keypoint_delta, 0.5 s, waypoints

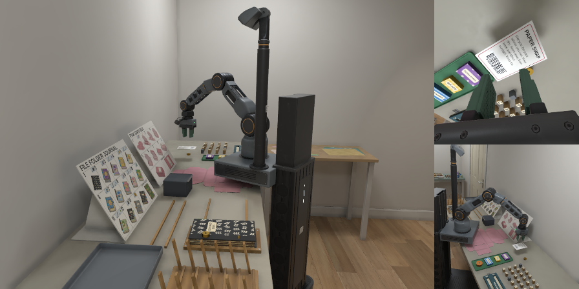R -180 424 2103, 1 100 -1, -91 1 42, 36. Base. Camera 581, 0 22 97, 100 -1 0

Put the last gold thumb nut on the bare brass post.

R495538597505500519495500484 B500500500
